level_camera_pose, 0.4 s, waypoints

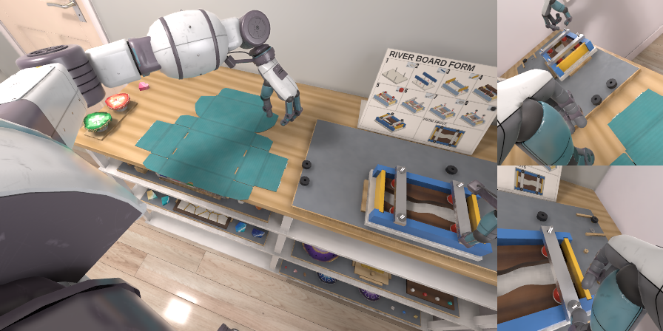R 542 569 208, -3 100 -1, 89 4 46, 19, tips 24 31 134, 25 86 135, 9 54 90. L 91 531 579, 0 100 0, -84 0 55, 34, tips 21 -31 154, 30 -85 155, 5 -85 155. Base. Camera 676, 0 81 59, 100 0 0
R636642302497600499589504546019t500500500i500500500m500500500 L523633395500600500416500555034t500500500i500500500m500500500 B500500500

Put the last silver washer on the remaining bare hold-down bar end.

R647641308497600499594503534019t500500499i500499500m500500503 Lt499501500i500499500
